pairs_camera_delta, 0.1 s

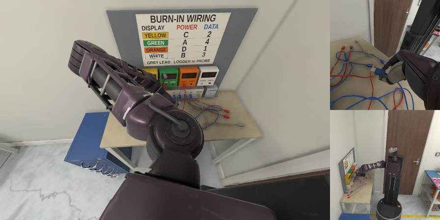R 60 -30 631, 47 31 83, 49 68 -54, 5, tips 10 26 105, 13 49 106, 6 38 53, -9 35 47, -18 35 43. Base. Head -78 52. Camera 609, 0 -61 -79

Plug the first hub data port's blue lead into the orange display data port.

position x=+15 y=-17 z=+3 rotation rx=+0.4 ry=-6.1 rz=-7.8 grip=-5 thumb thumb_x=+5 thumb_y=+23 thumb_z=-9 index index_x=+4 index_y=-23 index_z=-11 middle middle_x=+0 middle_y=-1 middle_z=+0 ring ring_x=+0 ring_y=+0 ring_z=+0 little little_x=+0 little_y=+0 little_z=+0 | base forward=+0 left=+0 turn_left=+0.0
